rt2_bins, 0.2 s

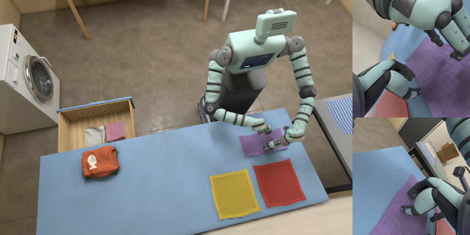R 485 -6 842, 10 0 -100, 1 100 0, 29, tips 13 18 105, 18 61 105, 3 60 105. L 594 -8 843, 12 0 -99, -1 100 0, 29, tips 12 -19 104, 18 -61 105, 4 -60 105. Base. Camera 857 -675 2147, -42 9 -90, 21 98 0

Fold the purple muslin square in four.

0 128 129 122 128 126 128 162 128 128 128 128 128 128 128 128 128 128 128 121 128 128 128 164 128 128 128 128 128 128 128 128 128 128 128 128
